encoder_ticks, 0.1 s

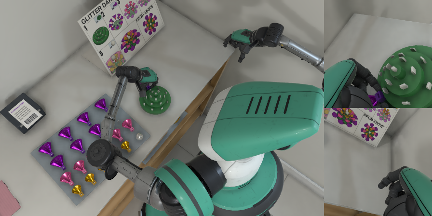R joints 105 103 -66 138 -92 80 -143, 388 -331 1032, -1 -1 -100, 100 -1 -1, 52, tips 15 1 125, 15 92 126, 6 43 74, -10 40 66, -22 39 59. L joints 77 25 -68 81 92 -69 -49, 535 -19 830, 5 0 -100, 9 100 0, 12, tips 15 -28 124, 15 -65 125, 6 -45 62, -10 -43 56, -22 -42 51. Torso joints 190. Camera 27 384 1938, 31 -32 -89, -59 -80 8
3240,3217,1299,3613,1004,2957,416,52,15,1,125,15,92,126,6,43,74,-10,40,66,-22,39,59,2924,2333,1269,2973,3090,1262,1493,12,15,-28,124,15,-65,125,6,-45,62,-10,-43,56,-22,-42,51,190

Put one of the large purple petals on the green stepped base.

3240,3217,1299,3613,1005,2957,416,52,15,1,124,15,92,126,6,43,75,-10,40,66,-21,39,60,2942,2335,1275,2982,3098,1247,1508,14,15,-26,124,15,-68,125,7,-44,70,-10,-41,62,-21,-40,56,190
